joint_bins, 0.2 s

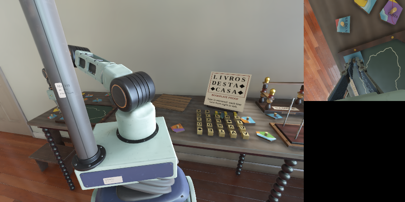R joints -41 71 15 42 -15 68 -14, 501 503 44, 0 1 -100, 91 -41 -1, 11. Torso joints 337. Base. Camera -397 -31 488, 91 -6 -42, -9 -99 -7

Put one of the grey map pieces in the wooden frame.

128 128 128 128 128 128 128 55 128 128 128 128
